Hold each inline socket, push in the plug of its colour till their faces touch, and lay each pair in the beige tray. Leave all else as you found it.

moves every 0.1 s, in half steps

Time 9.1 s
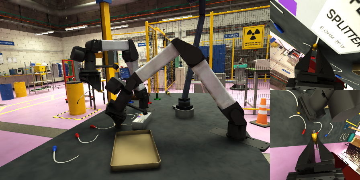C509 R455531443503588452513452413013 L474571447446574540488540409016

L509538503498498495484
hold
hold
hold
R526482503494502493500 L507482492496504499500
R553474507494502487500 L511430483492510504500
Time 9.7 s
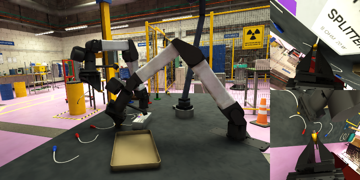C509 R455531443503588452513452413013 L474571447445574540488541409013

R578458509491502484500 L542396466477522511500
R596440512486502480500 L577368452463534519500
R607428509484504479500 L603344444456542528500
R612426509483504477500 L624348439450544531500
R612430509485506477500 L637374446448542526500
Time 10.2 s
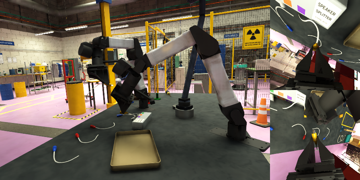C509 R468523445509584447508446416013 L484548441442573537471524407013

R607436511485506477500 L637396456448540519500
R602440512487506478500 L628394466451536518500
R600440511487506478500 L613376475456534522500
R600440511488504481500 L604358489462532529500
R598442512488500485500 L596344505471530534500
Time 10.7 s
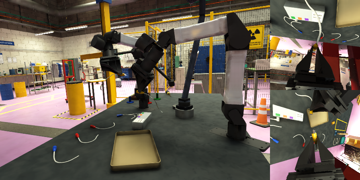C509 R485512447514578439502438421013 L505525438438571532450496414013

R587452513490498488500 L579344518483526536500
R572464513491496490500 L564364523492522533500
R549480512 L543410511494514521500
L525454501
hold
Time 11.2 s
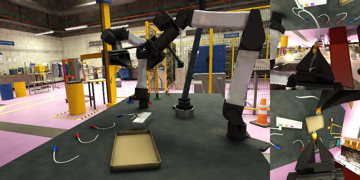C509 R495504449517574435503433425013 L515502443429559539441481421013

hold
hold
hold
hold
hold
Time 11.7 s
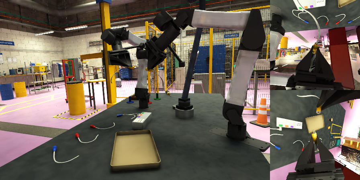C509 R495505449517574435502433425013 L516502443430561538441481422013

hold
hold
R512500502501498496500 L474486489482496515500
R508500501501500498500 L445484476464492527500
R503500499501506496500 L418490451441484538500
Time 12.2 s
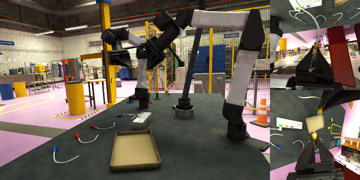C509 R496505449517574435502434425013 L514502441427561532443473423013

R494498498504516495500 L398498429422476544500
R486494510505538493500 L406496414409464545500
R478490526505562493500 L430494419403456543500
R477480545499580496500 L468484465410460537500
R480470554494590500500 L498470523419468534500
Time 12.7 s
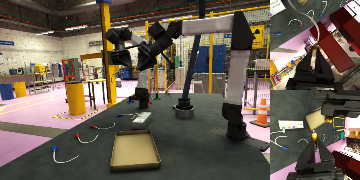C509 R495503453504575434483435426013 L502504432414551492464429439013

R478468547489588502500 L521460582432484528500
R478476532487580500500 L531460620446496525500
R484494515491560497500 L526458622465500521500
R489506502 L519462601479500518500
R489510494497526497500 L510472559489496513500
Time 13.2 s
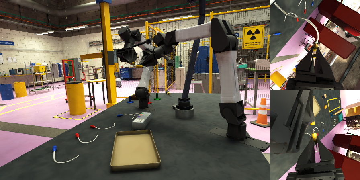C509 R495500460480571432459431440013 L506500456409537483472413460013

hold
R489502494
hold
hold
hold
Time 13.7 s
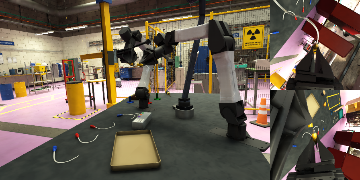C509 R494500459477570433456431442013 L507498457408535481474412461013

hold
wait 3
R499500496498506499500 L499494497497496503500
R502498494498508499500 L500492494496494505500
R507498492500506500500
R512498491500502500500 L500492494498494506500
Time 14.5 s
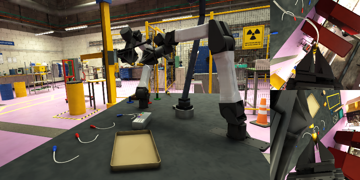C509 R495500458477571433456431443013 L507498456408534480475411461013

hold
R504496495
L499496497
hold
R499496497498502499500 L498496499
R503494497497502497500 L496494505503498503500
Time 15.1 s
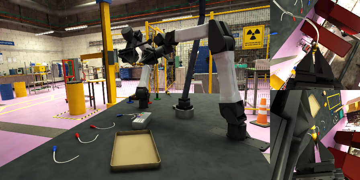C509 R496500458477571433456431442013 L507498456408534479476411461013

R508494496496500494500 L495492509507500505500
L494492511509500505500
R510494495496498494500
R517492494494494493500 L493496519511502504500
R524494492495490492500 L492498523509504503500
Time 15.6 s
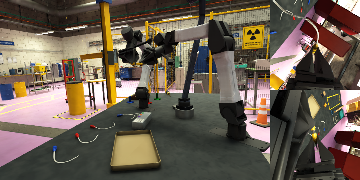C509 R497500458478571433454432443013 L507497456408533479477411460013

R537506497502486484500 L492498523505504504500
R549516501504484476500 L491496520502502505500
R549504494499482480500 L489500530509506503500
R543486486489480490500 L487504542520510503500
R536466477481478499500 L485508554529512502500
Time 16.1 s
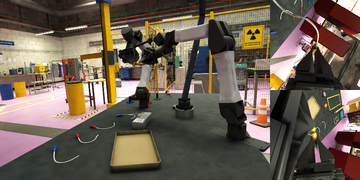C509 R498500458480571432454432443013 L506497457408533480477411460013

R532454471475478504500 L484510562536516500500
R534466476481480499500 L485508554530512500500
R538482484488480491500 L485504541519510501500
R538486484489482490500 L486504538515510501500
R538488484490482488500
L486504538
hold
R542486483490480488500 L484504543
R563478478485468482500 L479506563523518502500
R587470472480456478500 L473508586533524503500
R605466470479448471500 L470508600537528503500
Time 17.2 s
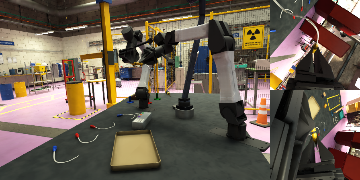C509 R498500458480570432455432442013 L506497457407532481478412458013

R620464469478442466500 L468508612539532504500
R634460472476436459500 L464508623543534505500
R644456472475432457500 L462510633545538506500
R641444469469432463500 L463512642552542504500
R641434464463430467500 L463514653557546502500
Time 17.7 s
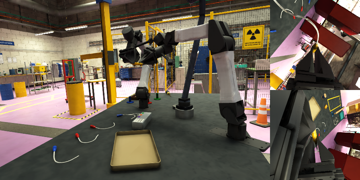C509 R499500457482571432456432442013 L506497458407532482478412458013

R643438465465428468500 L463516653555546501500
R644444467469428463500 L462516650552544502500
L463516648551544501500
R646446468
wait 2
R650440469467426456500 L462506650558542504500
R650438469466428453500 L463498648563540508500
R630446471470438459500 L470498629557534508500
R608456473474448465500 L476498606547528506500
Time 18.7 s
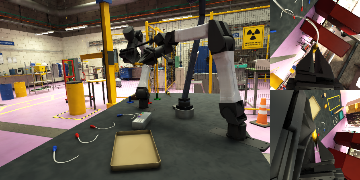C509 R499500457480570432457431442013 L506497458407533481478412458013

R585468478480460473500 L481500582537522503500
R562476482484472479500 L485500558527514501500
R538484488490482488500 L493500536516510502500
R516490497494494493500 L499498515506504500500
R493498506500504500500 L505496491496498499500
R476504514504514506500 L510494472488494498500
R473504516505514508500 L509494469485494499500
L509494469
L510494472487494500500
R480504514504512506500
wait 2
R488502510503508503523 L507494481494496500500
R497502508502502501500 L503496491496498501500
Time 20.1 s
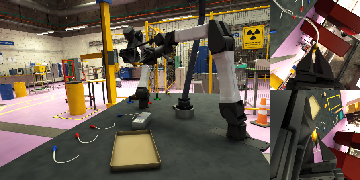C509 R497500457476571433456431442031 L507497456408533479477411460013

R509510516507498498500 L504496495498500499500
R521516529513488498500 L502496501502500501500
R525502548520472509500
R522484563525454526500 L499498502
R501474562529444543500 L500502506501506496500
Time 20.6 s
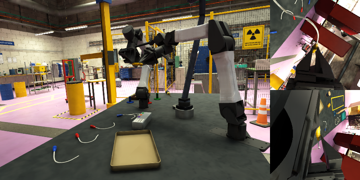C509 R498499462478574436465433434036 L507497457408533480477411460013

R480488554536436554500 L499510508498510493500
R458520544547434558500 L497526497492516480500
R441546538558434557500 L492544480483522470500
R433552531560430556500 L487564455476522459500
R431548526561426554500 L482582432471522451500
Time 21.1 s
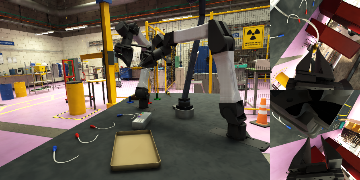C509 R489502466474581448510448415036 L505504455411542484464413467013

R430542523559424554500 L480586420472522447500
R431538520558420551500 L482588421476524444500
R432540516559418547500 L483606425476528438500
R436540513558414545500 L485624431476530432500
R438542507560412541500 L489630430481532429500
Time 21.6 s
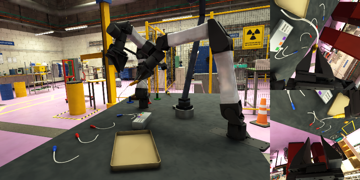C509 R478510467472589463556484419036 L499520439426566484436425482013

R437540503558410538500 L494628430486532429500
R435538491556410538500 L491616433496534430500
R430538483553410536500 L487600436503534433500
R434548482555408531500 L489590436513534435500
R436556483557406525500 L492584440521532437500
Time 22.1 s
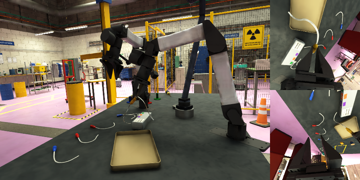C509 R469519465471593478588517455036 L496538424453588491412453492013

R439560480558406521500 L493576444528532442500
R440566478560404518500 L496570445534530447500
R441568476561404514500 L499564451539528452500
R439566475560404511500 L502558454546526457500
R439564474559402509500 L502550458549524465500
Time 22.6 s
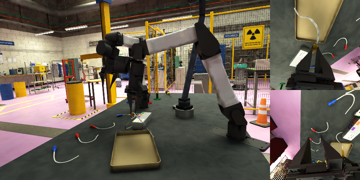C509 R460530461471596495595530512036 L494549410479597513402479494013

R443566471558402504500 L502544460553520471500
R445568469559402500500 L499536461557516478500
R448570468559404496500 L495530460559514485500
R453574470558410493500 L492528452557506491500
R456574473552422491500 L492528446551500495500
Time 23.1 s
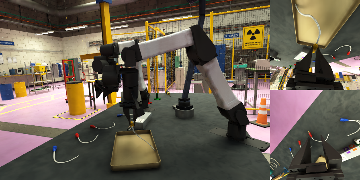C509 R451542456471595511575516564036 L493556397489590541401491493013

R460560477541440494500 L494528447540496495500
R459542479527458495500 L498526454531494496500
R468524484 L496518475
R475510487508484501500 L496510492
L497504503509502499500
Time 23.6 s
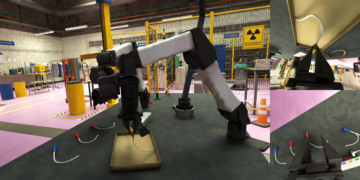C509 R448549454472594519561502580036 L493560389488584553401494487013

R482496491
L495502507
hold
L496510505
L493536506
L493562508503500499500
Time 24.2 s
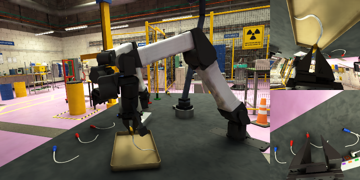C509 R447548454472594518559502580036 L493559389488584553401494488013

L494580511503500497500
L500590513
L502578513504500495500
L502562513506500496500
L502542511
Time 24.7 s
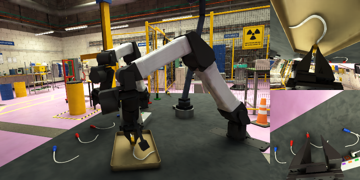C509 R447548454472594518559502580036 L493570390490584554401496488013

L500528511505500498510
hold
hold
L505520510
hold
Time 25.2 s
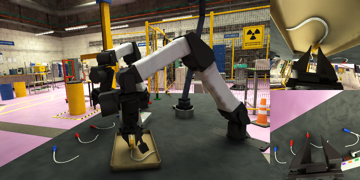C509 R447548454472594518559502580036 L493572390489583554401495488023

hold
L495460515504496499500
L477410521504490506500
L422396538509482516500
L363400554511474529500
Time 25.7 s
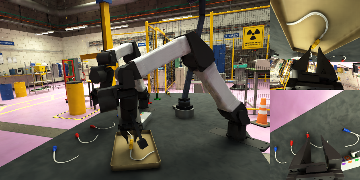C509 R447548454472594518559502580036 L490566391486583554401493485023

L326418575516468538500
L310446588518464538506
L310478590519464537500
L316492584517464536500
L326504581515468535500
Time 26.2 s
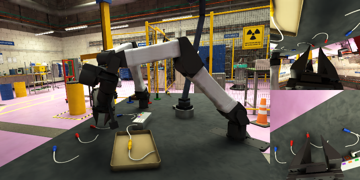C509 R447548454472594518559502580036 L459553404458573554410471469029

L338516577511472534500
L358532574509478527500
L383546570508484520500
L414550554506490513500
L444546537
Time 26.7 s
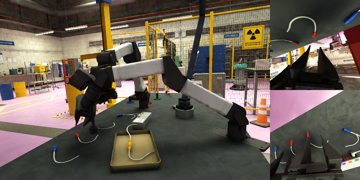C509 R447548454472594518559502580036 L435557418441562553419458459029

L466532517
hold
hold
hold
hold
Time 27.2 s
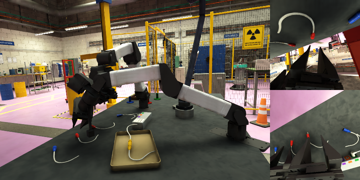C509 R447548454472594518559502580036 L432559420440561552420458458029

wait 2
L491538501502502501500
L492562499502506501500
L493578502503508499500
L499592504
L499586504501508496500
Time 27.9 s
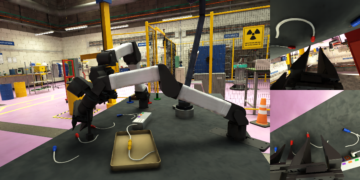C509 R447548454472594518559502580036 L431564420440560554420457458029

L499576502
L500562500
L499550497503504499500
L501546498
L501550498
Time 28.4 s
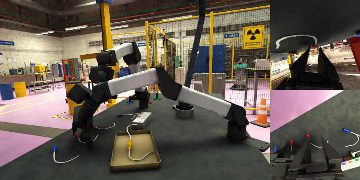C509 R447548454472594518559502580036 L431569420442559556419458459029

L503552499
L505554498498502495494
hold
L508556496
L508554496496500492493
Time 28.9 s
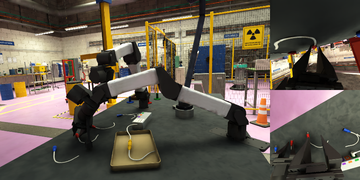C509 R447548454472594518559502580036 L431569420442558557419458460023

hold
hold
hold
L506552496496500492484
hold
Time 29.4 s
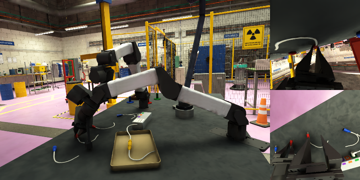C509 R447548454472594518559502580036 L431569420442558557419457460013

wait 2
R478492509501496504500 L517492487496494492500
R467486526498494506500 L533440480498486487500
R450486543498492506500 L575424476495468466500
R437484562500492506500 L618418473493448442500
R427480567500490506500 L648416467489428432500
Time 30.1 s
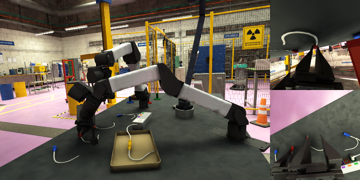C509 R443549459472594519559502581036 L437566418444565551418466454013

R424482564497490508500 L664424464485414431500
R429490561493498506500 L671444469480408433500
R441502557492506505500 L667456469475404440500
R457522525494510504500 L657464466471402451500
R475540487499510504500 L652462464466402464500
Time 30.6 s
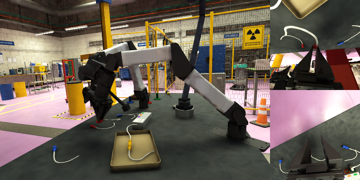C509 R431549471470594518561504579036 L461553416453586521439485422013

R497550450501506503500 L649452465461400477500
R513560430504504499500 L643438469458402493500
R528556419504502499500 L639432476454404509500
R538542420504502499500 L637434480451406523500
R540532425 L638442482449410535500
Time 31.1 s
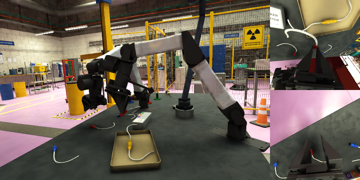C509 R434558460472594521561501579036 L486547415462590479481471406013

R541532428 L638448482447416547500
R544538427503504499500 L638454484449424558500
R545544423501502496500 L636456484450438567500
R539542427499500496500 L631464490456458569500
R533536440499498496500 L621470495461476565500
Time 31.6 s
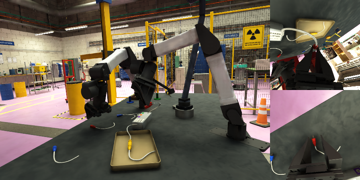C509 R441564446472594520560500580036 L513542417458569441523446419013

R523524460 L596476501473492552500
L568480499481500540500
L537482497490502528500
L517484494
hold
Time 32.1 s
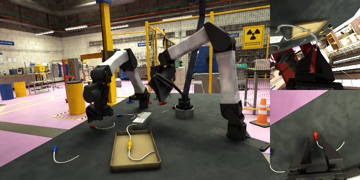C509 R443566442473594520559501581036 L527541419447553434534441426013

R506510496
R506510496 L503490492
hold
R506514496
R506530496502502501500
R506548496501502504500
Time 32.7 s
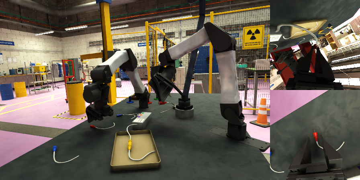C509 R443566442473594519559501580036 L527541419446552433536442427013

R508562496
R510570502503502503500
R508562501
R504548501503502503500
R502534501503502503500
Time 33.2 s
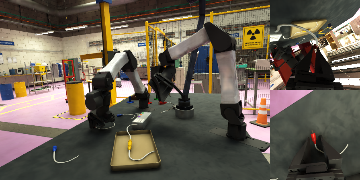C509 R445574442472594520560501580036 L527541419446552433536442427013

hold
hold
hold
R503522503504500501464
hold
hold
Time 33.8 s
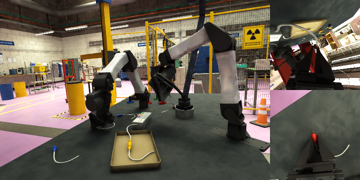C509 R445574442471594520560501580013 L527541419446552433536442427013

hold
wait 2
R518472498496508494500 L501490496499510508500
R539426493487518489500 L501488496500520513500
R580400480474540478500 L504482495502530518500
R620382463459562468500 L502472494503538522500
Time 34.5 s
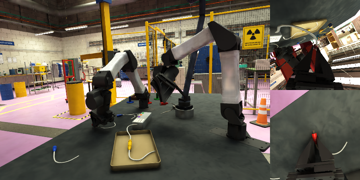C509 R447571442476595520565501576013 L529541418442550436533443425013

R659382456451580454500 L503466492502540524500
R685392459451590442500 L502464490500542523500
R692402459458592434500 L507466488498540523500
R687406455466590430500 L509468486499538521500
R679404448471586428500 L515474488500538517500
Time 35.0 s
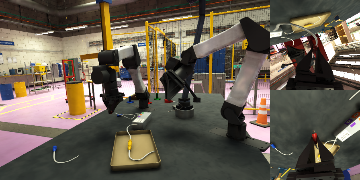C509 R472554433506600496591496542013 L532536414424543452523449417013

R673402442478582426500 L518478492502540513500
R667412440488578421500 L521484490502540511500
R664420434499574416500 L522488491500540511500
R663422432506570413500 L523490489502536511500
R661426431512562409500 L523492489502532511500
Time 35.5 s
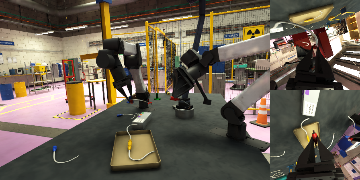C509 R498539422539589476592461505013 L537532409412535469512453413013

R651434432514552414500 L521494490505526510500
R635438432513540424500 L517498494505520508500
R609448440509528441500 L510502497504514506500
R584462450505516457500
R557478466 L501508504500506500500
